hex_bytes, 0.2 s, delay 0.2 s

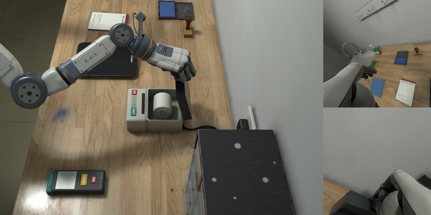R 90 725 681, 40 92 -6, 90 -40 -18, 0, tips 21 44 81, 17 47 124, 6 44 75, -10 40 66, -22 39 60. L -243 502 1081, 0 100 0, -70 0 -72, 96, tips 15 12 123, 21 -106 124, 4 -106 125, -13 -107 122, -28 -104 102. Camera 1814, 2 78 62, 100 -3 0

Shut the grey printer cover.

7B367C8358347FD7FEFFF800800800800800800800800800800800800800800800800800800800800800000800800800800800800800800800800800800800800800
